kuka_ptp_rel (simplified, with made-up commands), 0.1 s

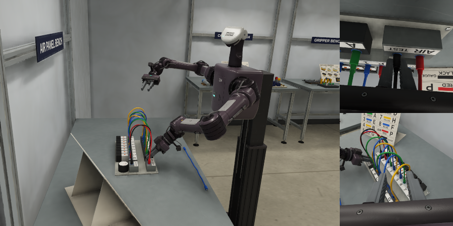R joints 108 95 -99 108 -46 41 -115, 498 -309 345, 44 76 -47, 87 -50 0, 33. L joints 65 38 -98 110 -34 -66 128, 518 77 63, 72 0 -70, 1 100 0, 11. Torso joints 771. Base. Camera 705 1451 742, -20 -93 -30, -98 19 5

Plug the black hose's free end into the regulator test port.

R: PTP_REL {A1 -0.25, A2 0.37, A3 -0.14, A4 1.23, A5 0.80, A6 -0.73, A7 0.65}
L: PTP_REL {A1 -0.13, A2 0.04, A3 0.29, A4 0.17, A5 -0.30, A6 -0.15, A7 0.09}
L: GRIP(0.1)
